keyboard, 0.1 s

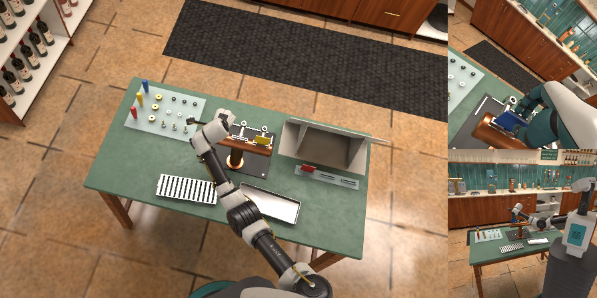R 59 1267 745, 2 99 11, 27 -11 96, 16, tips 15 31 124, 24 62 125, 6 62 125, -10 41 63, -21 39 58. Base. Camera 1552, 5 89 45, 100 -6 0

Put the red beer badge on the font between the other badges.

> d12 r11 w2 ring 0 0 2 little -1 0 1
